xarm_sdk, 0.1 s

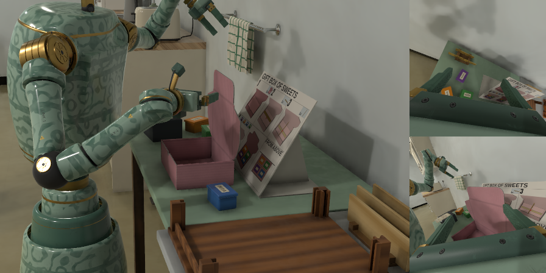R 453 -113 1050, 18 98 -7, 98 -17 2, 110. L 374 465 1159, 67 11 -73, 52 -78 36, 110. Base. Camera 878 -1580 1412, -25 92 -30, 96 26 1
right.set_servo_cartesian([453.4, -113.2, 1049.7, 163.6, -85.8, 96.3])
right.set_gripper_position(850)
left.set_servo_cartesian([373.6, 465.2, 1159.1, 153.9, -35.4, 49.5])
left.set_gripper_position(850)
base.move(0.0, 0.0, 0.0)

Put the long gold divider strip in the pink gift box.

right.set_servo_cartesian([453.4, -113.1, 1049.7, 163.4, -85.8, 96.5])
left.set_servo_cartesian([376.7, 470.9, 1154.7, 152.5, -33.5, 51.8])
base.move(0.0, -0.1, 0.0)
